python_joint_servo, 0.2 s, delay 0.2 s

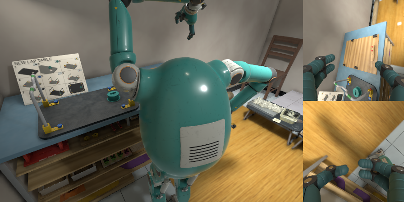R joints 23 82 -84 115 -151 37 104, 138 -413 603, -1 -1 -100, -84 54 1, 18, tips 0 -18 130, 12 17 131, -12 17 131. L joints 157 34 -61 109 -81 99 -51, 253 -105 1334, 76 -19 -62, -65 -31 -70, 86, tips 0 55 146, 12 -47 146, -12 -49 147. Torso joints 468. Base. Camera -564 287 1466, 81 -22 -54, -26 -96 -1
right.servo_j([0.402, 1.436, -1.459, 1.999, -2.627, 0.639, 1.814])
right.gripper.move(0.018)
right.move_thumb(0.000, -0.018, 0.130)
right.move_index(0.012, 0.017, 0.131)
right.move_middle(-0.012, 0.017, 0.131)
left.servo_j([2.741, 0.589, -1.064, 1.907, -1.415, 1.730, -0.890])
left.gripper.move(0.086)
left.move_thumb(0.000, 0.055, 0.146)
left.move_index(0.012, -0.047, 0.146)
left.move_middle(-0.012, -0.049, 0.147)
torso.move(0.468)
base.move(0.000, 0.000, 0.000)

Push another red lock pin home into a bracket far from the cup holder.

right.servo_j([0.404, 1.439, -1.456, 2.003, -2.627, 0.641, 1.815])
right.move_thumb(0.000, -0.018, 0.129)
right.move_index(0.012, 0.017, 0.130)
left.servo_j([2.797, 0.376, -1.156, 1.877, -1.659, 1.683, -0.293])
left.gripper.move(0.054)
left.move_thumb(0.000, 0.041, 0.141)
left.move_index(0.012, -0.027, 0.131)
left.move_middle(-0.012, -0.029, 0.131)
torso.move(0.467)
